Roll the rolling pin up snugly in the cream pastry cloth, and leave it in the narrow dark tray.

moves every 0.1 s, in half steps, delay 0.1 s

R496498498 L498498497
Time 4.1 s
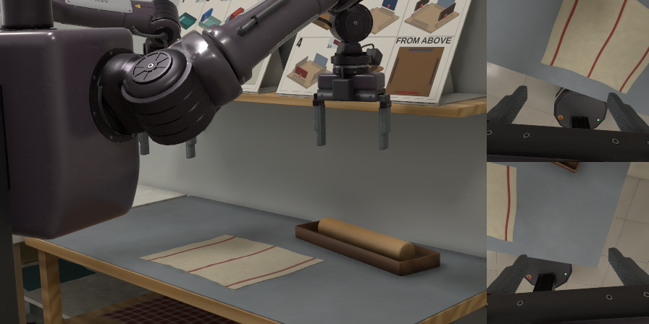C510 R547563605500600500585500448110e535488531 L459575671500600500585500448110e395491631

R498502497 L498502497
R499512498e497516509 L497514499e510518501
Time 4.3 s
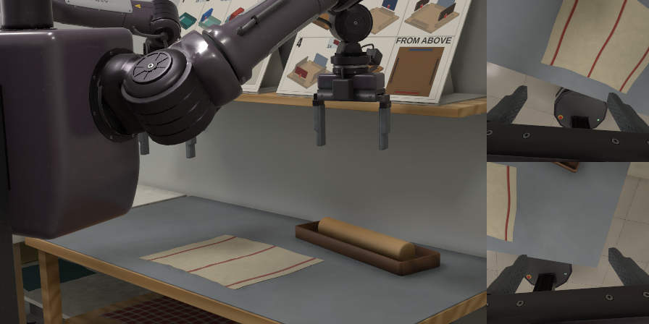C510 R547563605500600500585500448110e535488531 L459575671500600500585500448110e395491631

R499528498e497532509 L497528499e509534499
R497540499e498544508 L499540498e507546500
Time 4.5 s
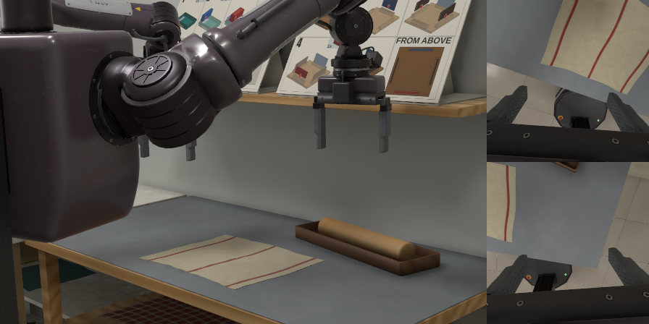C510 R547565605500600500585500448110e535489531 L458577671500600500585500448110e395492631

R497548499e501546509 L499548498e507550503
R498548497e500544507 L496548498e507548503
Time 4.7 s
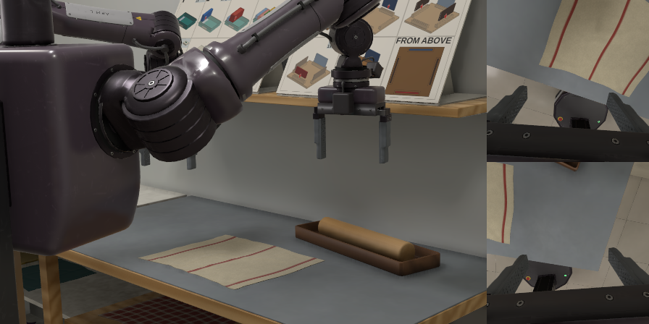C510 R547570605500600500585500448110e535494531 L459582671500600500585500448110e395497631

R498542497e498542508 L496540498e507544500
R496536498e498542508 L496536498e507544500
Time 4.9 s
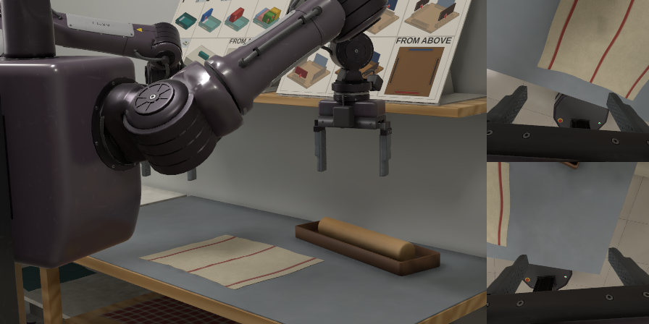C510 R548576605500600500585500448110e535499531 L459588671500600500585500448110e395502631

R496536498e498542508 L498538497e507544500
R499538498e497542509 L499538498e509544499
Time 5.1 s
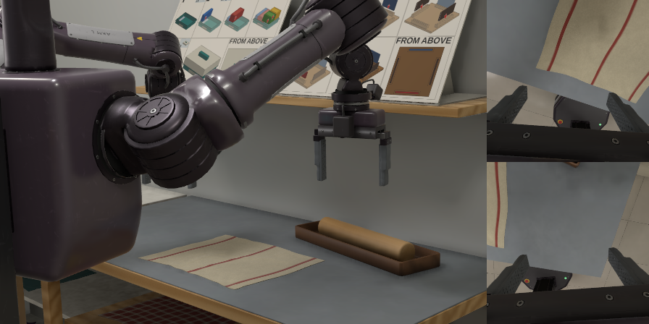C510 R547581605500600500585500448110e536506531 L459593671500600500585500448110e395509631

R499540498e497542509 L497540499e509544499
R497538499e498542508 L497540499e507544500
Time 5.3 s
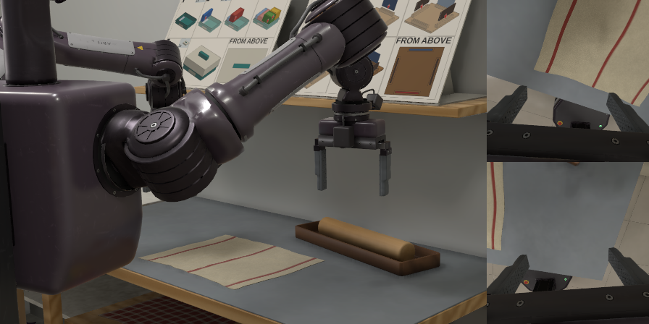C510 R547585605500600500585500448110e535508531 L459596671500600500585500448110e395511631

R496536498e498540508 L498536497e507542500
R498536497e498540508 L498536497e507542500
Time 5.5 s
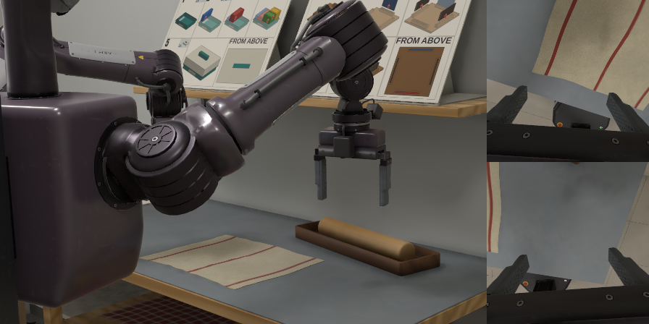C510 R547589605500600500585500448110e535512531 L459601671500600500585500448110e395516631

R499532498e497540509 L498534497e507540500
R497524499e494536509 L496524498e508536497
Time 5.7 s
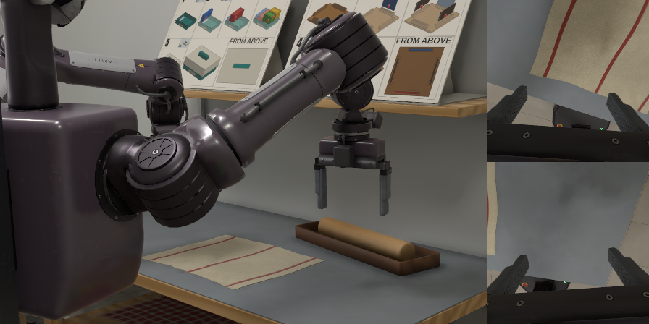C510 R547593605500600500585500448110e535516531 L459605671500600500585500448110e395520631

R497512499e494522509 L497510499e509522496
hold
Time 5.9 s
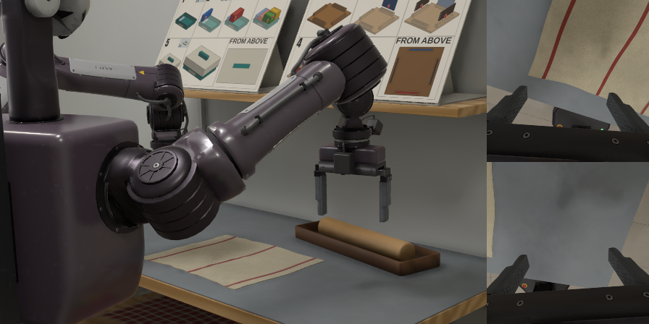C510 R547596605500600500585500448110e535520531 L458607671500600500585500448110e395523631

hold
hold
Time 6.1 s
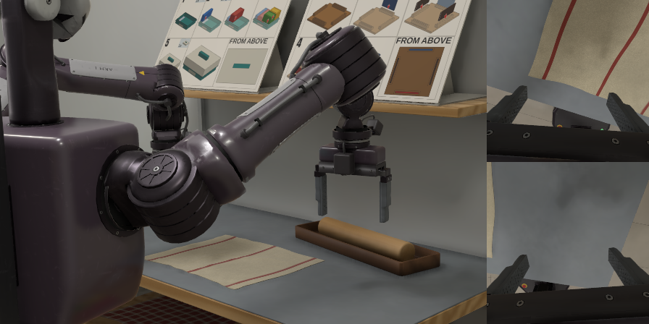C510 R547595605500600500585500448110e535521531 L459607671500600500585500448110e395524631

hold
R497502499503496498496 L501502497501506497494
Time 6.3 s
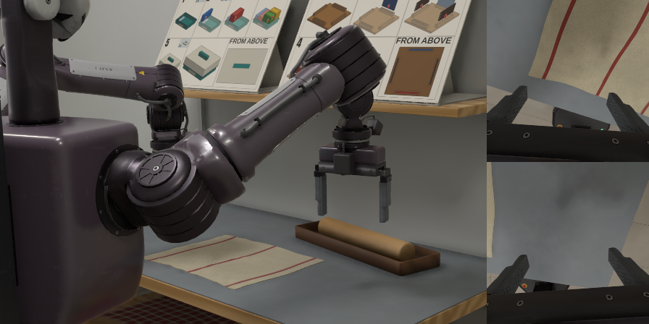C510 R547595605500600500585500448110e535521531 L458607671500600500585500448110e395524631

R498504501505492497492e498496497 L502504496501514494488
R499506503507484493500e496490491 L502506496502524492500
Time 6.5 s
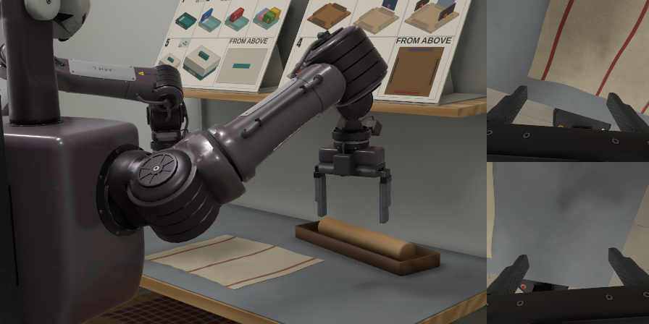C510 R547596606501600502586500450110e535521531 L459608671501600500583499445110e394524631

R502510506512478490488e500490481 L505506497502532489482
R502514506515476490500e506498477 L505508497501534487500
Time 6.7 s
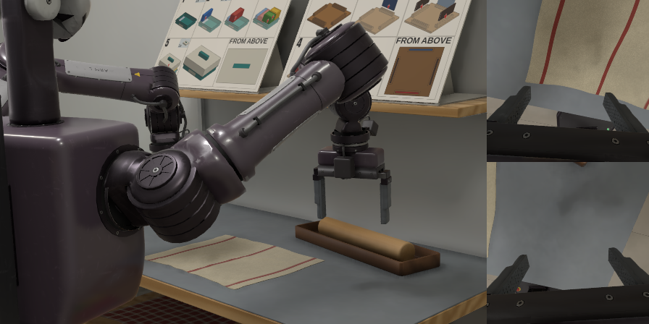C510 R548597606504600505590499456106e535520529 L460609670505600501577497436093e392524631

R502514506515474490495 L507508496501534487494
R503514508514474489500 L507508496501534487500e480520513
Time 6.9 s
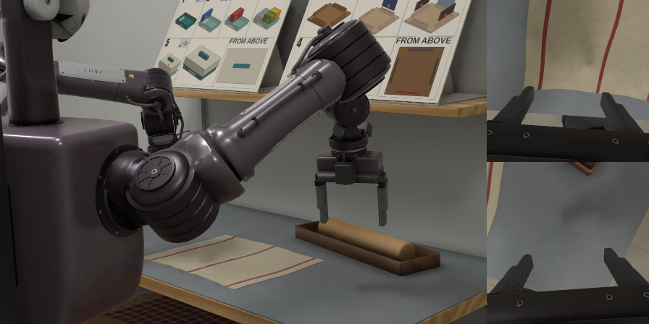C510 R548599607506599511593498464094e536519526 L460609670510600500568494427087e390524632

R503514508514474489495 L508510495500536486494
R501512509514474489500 L507510496501536487500
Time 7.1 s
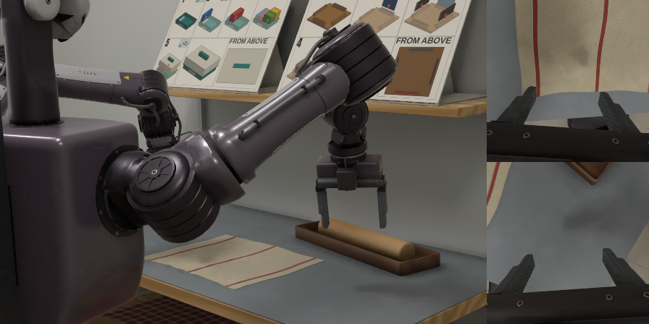C510 R549600608509598517596495474089e537520522 L462610670514599499557491418081e387526633

R500512507515474490496 L507508496503534486494
R500512507515474490500 L506508494503534486500
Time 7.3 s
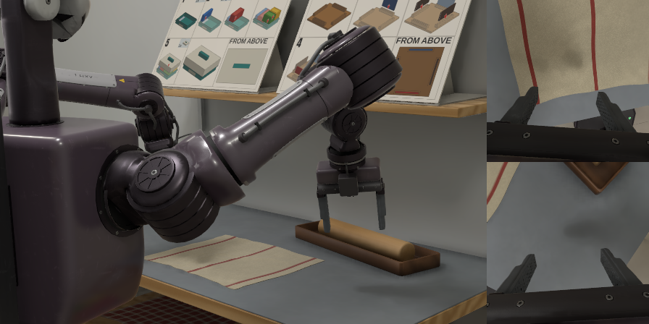C510 R549602609511597524598492483085e538521519 L463612669519598497544489411075e384527634

R500512507514474489496 L506508494501536487494
R500512507514474489500 L506508494501536487500
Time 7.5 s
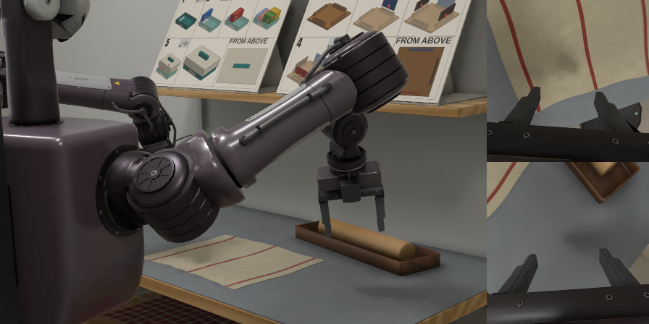C510 R549603610512595530599489493081e540523516 L463613669524597495532488406069e382528635

R500514507515474490496 L507508496501534487494
R500514507515476490500 L507506493501534487500
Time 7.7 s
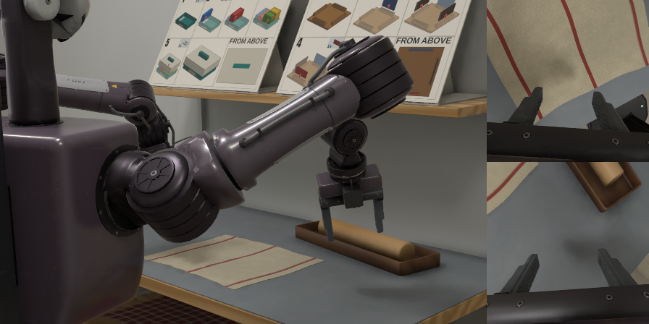C510 R549605611513592536599485502077e541524513 L464614669527596492518487402063e381529635

R502512506514476489496 L506506494503534486494e494522509
R500512507514474489500 L506508494503534486500
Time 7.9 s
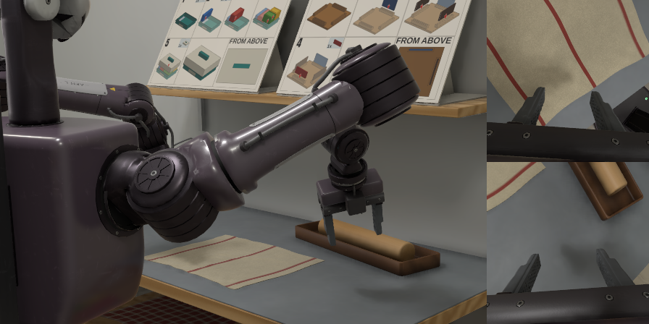C510 R549607612513589543598481510073e542526510 L465614668530595489504487401057e380530636

R498512508515474490496 L506508494501536487494
R498512508515474490500 L506506494501536487500
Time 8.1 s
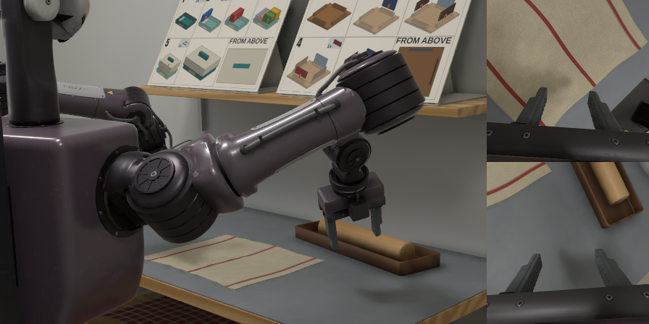C510 R549608613512587549595476519069e543529507 L466616668534593485490488401051e378533637

R499512506514474489496 L505508492501534487494
R499512506514474489500 L505508492501534487500
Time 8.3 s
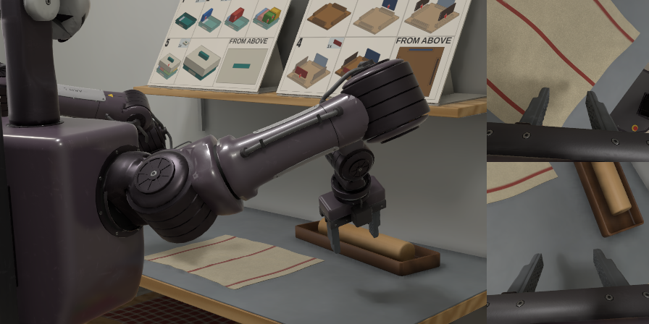C510 R550610614510583554592471527065e544531504 L467616667536591481476489404045e379533637

R497510507515474490496 L505506492501536487494
R497512507515474490500 L506506494501536487500e514518507
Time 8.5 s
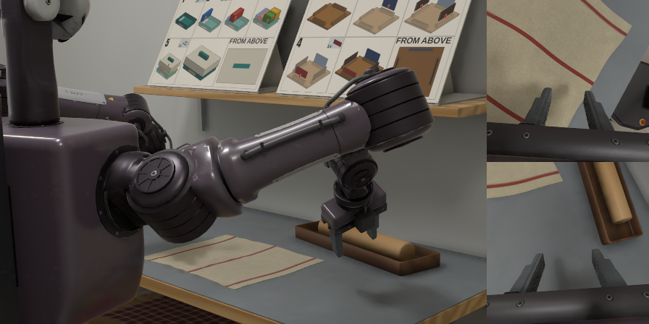C510 R550611615508580560587465535061e545534501 L468617666537590476462491408039e379534637

R498510508515474490497 L503508493501534487495e516518506
R499510506514476489500 L503508493500534486500e518510502
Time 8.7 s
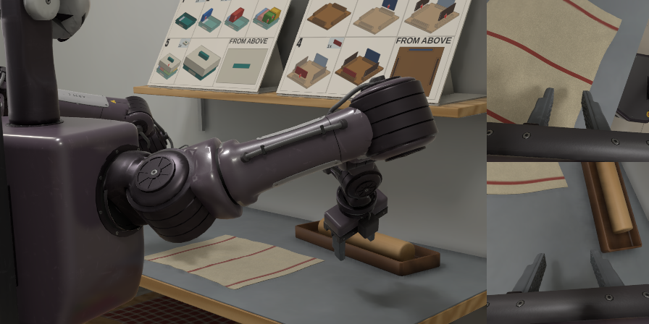C510 R549612616505576565582460541058e546536499 L468618666538588471450493414033e381536638

R498510504514478489500 L503506493501532487500
R498506504512482492500 L501504494503526491500
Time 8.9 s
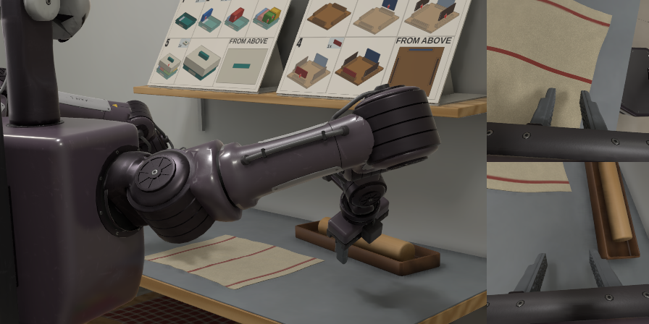C510 R549614617501571570575453547058e547540496 L469619665538586466436497423033e383537638

R498504501507488496500 L502504496502518492500
R497500499503494498500
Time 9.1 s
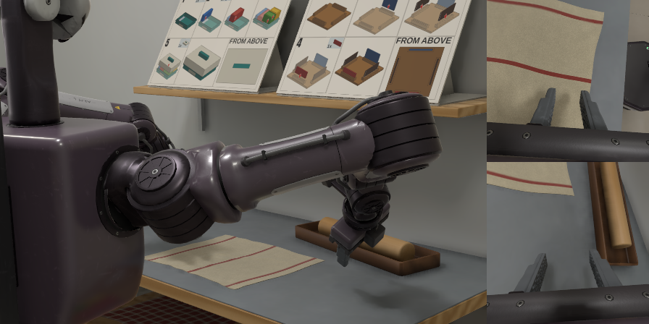C510 R550615617499569572571450549058e547541495 L470620665538585463431500428033e384537638

hold
L496496498500500500500
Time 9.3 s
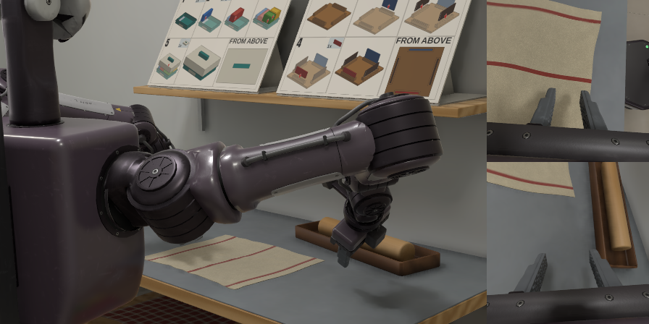C510 R550615617498569572571450549058e547541495 L470620665538585463430500428033e384537638

hold
hold
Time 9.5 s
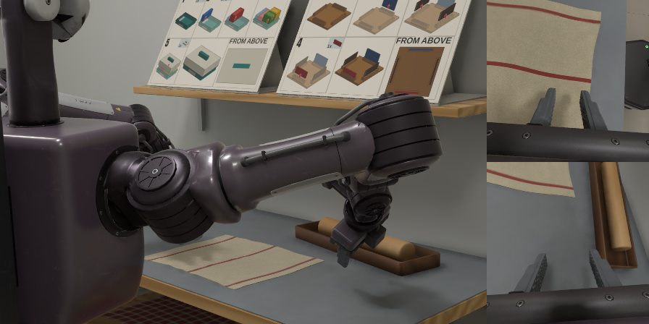C510 R549615617498569572571450549058e547541495 L469620664538585463430500428033e384537638

hold
R497498499
R494498499 L496498498
hold
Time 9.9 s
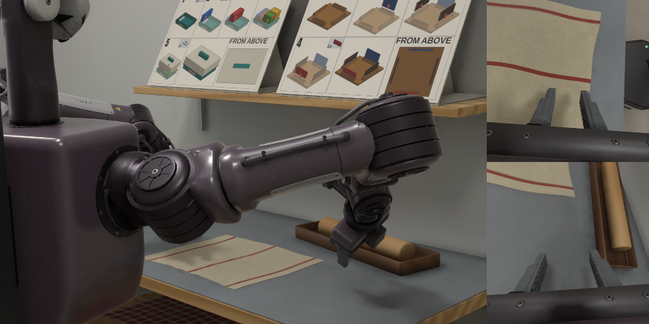C510 R549615617498569572571450549058e547541495 L469620664538585463430500428033e384537638

hold
hold
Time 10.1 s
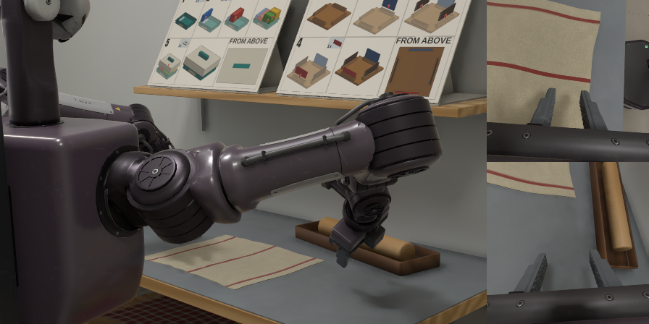C510 R549615617498569572571450549058e547541495 L469620664538585463430500428033e384537638

B502502500
B509508498
